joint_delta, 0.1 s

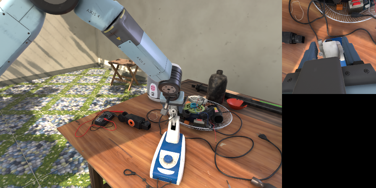R joints 29 41 9 94 45 28 -89, 923 -214 185, 52 24 -82, 47 -88 4, 59. Camera 292 -642 589, 64 65 -40, 72 -70 1

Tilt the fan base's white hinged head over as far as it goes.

R499500499500500500501460
